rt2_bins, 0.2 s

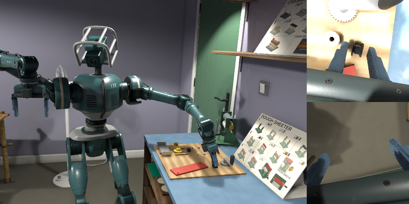R 332 -362 323, 0 -1 -100, 34 94 -1, 110. L 549 474 42, 13 28 -95, 91 -42 0, 36. Base. Camera 1455 -366 630, -87 44 -23, 45 89 4

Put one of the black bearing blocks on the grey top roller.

0 128 128 128 128 128 128 0 129 129 125 128 129 130 173 128 128 128
